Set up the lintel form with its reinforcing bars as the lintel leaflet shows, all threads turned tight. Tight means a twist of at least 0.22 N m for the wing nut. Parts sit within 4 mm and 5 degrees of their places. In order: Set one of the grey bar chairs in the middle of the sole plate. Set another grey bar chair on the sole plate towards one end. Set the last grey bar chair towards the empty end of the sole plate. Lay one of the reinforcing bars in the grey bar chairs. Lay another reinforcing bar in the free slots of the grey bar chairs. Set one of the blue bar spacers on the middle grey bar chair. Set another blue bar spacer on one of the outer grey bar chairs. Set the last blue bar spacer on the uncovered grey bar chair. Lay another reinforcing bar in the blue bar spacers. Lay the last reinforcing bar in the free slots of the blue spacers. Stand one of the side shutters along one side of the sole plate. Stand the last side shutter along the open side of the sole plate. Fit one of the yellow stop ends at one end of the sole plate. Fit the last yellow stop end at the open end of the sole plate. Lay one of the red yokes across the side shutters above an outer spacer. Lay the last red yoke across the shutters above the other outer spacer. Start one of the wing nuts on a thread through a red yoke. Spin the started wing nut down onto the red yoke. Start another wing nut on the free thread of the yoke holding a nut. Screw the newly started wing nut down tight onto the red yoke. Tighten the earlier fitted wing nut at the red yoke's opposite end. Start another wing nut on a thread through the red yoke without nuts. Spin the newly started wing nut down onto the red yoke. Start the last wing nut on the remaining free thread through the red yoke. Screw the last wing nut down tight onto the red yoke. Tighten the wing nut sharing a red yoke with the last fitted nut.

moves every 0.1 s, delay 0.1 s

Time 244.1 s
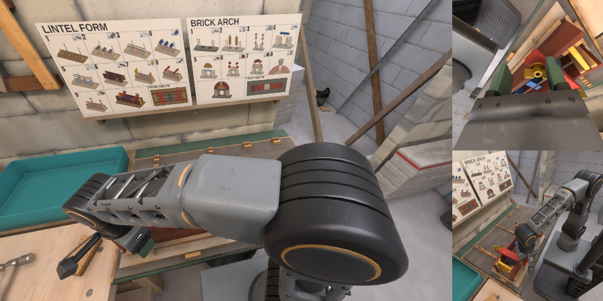C544 R447619294501600500412500547061e522539271 E488544

R532501514
R525501491
R515501474
R498501462
R483501459
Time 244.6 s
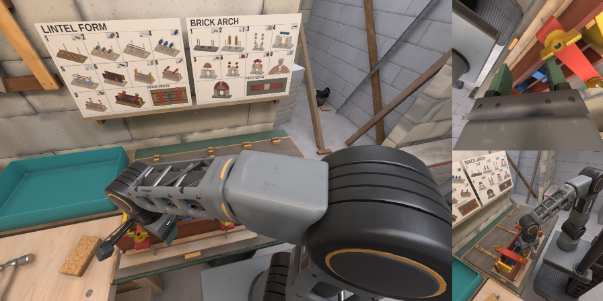C544 R459620295500600501412500547061e532538267 E488544

R472501470
R469501486
R475501509
R485501526
R502501538
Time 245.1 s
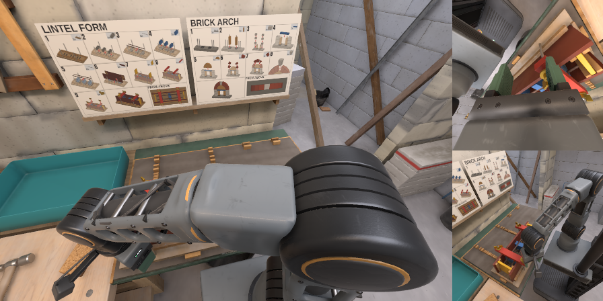C544 R446620288501600501412500547061e521539270 E488544

R517501541
R528500530
R531500513
R526501491
R515501474
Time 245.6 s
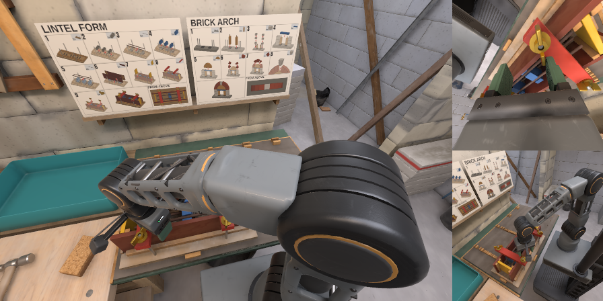C544 R455621302500600500412500547061e527538270 E488544

R498501462
R483501460
R473501470
R469501486
R474501509
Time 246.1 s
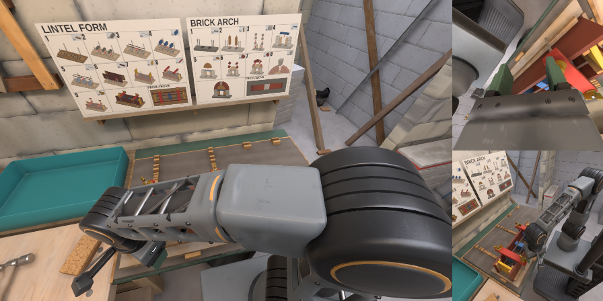C544 R453621286501600501412500547061e528538268 E488544

R485501527
R502501538
R517501541
R528500530
R532500513
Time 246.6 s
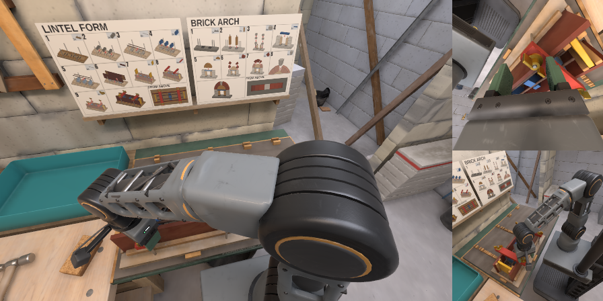C544 R449622299501600500412500547061e522539271 E488544

R526501491
R515501474
R498501462
R483501459
R472501470
